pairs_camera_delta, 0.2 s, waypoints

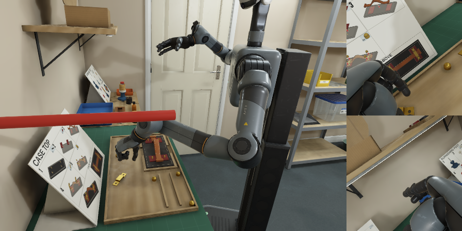R -29 -352 1131, -52 64 -56, -82 -21 53, 96, tips 17 -13 122, 29 106 123, 6 107 125, -18 107 121. L -194 183 923, 0 83 55, 100 -2 4, 18, tips 16 -22 124, 26 -70 125, 6 -44 75, -13 -41 66. Base. Camera 1440, 5 -92 -38

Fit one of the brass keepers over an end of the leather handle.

L: position x=-21 y=+27 z=-26 rotation rx=-9.0 ry=+2.9 rz=+3.5 grip=+1 thumb thumb_x=+0 thumb_y=+0 thumb_z=+0 index index_x=+0 index_y=+0 index_z=+0 middle middle_x=+0 middle_y=+0 middle_z=+0 ring ring_x=+0 ring_y=+0 ring_z=+0 | base forward=+0 left=+0 turn_left=+0.0
